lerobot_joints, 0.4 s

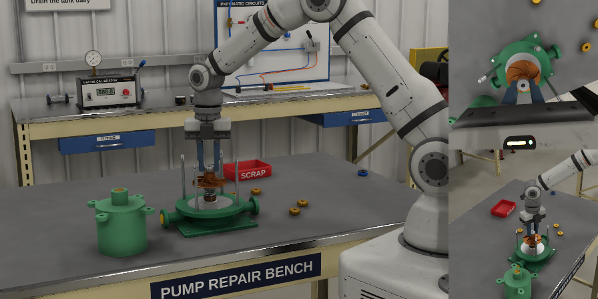R joints -12 34 91 0 56 55, 628 123 147, 0 0 -100, -68 -74 0, 26. Torso joints 569. Camera -557 1069 544, 74 -63 -23, -65 -76 -2
{"j1.pos": -12.3, "j2.pos": 33.8, "j3.pos": 90.5, "j4.pos": -0.1, "j5.pos": 55.5, "j6.pos": 55.0, "grip.pos": 24, "t1.pos": 569.0}

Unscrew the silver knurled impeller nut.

{"j1.pos": -12.5, "j2.pos": 34.2, "j3.pos": 89.8, "j4.pos": -0.3, "j5.pos": 56.1, "j6.pos": 0.5, "grip.pos": 14, "t1.pos": 569.0}
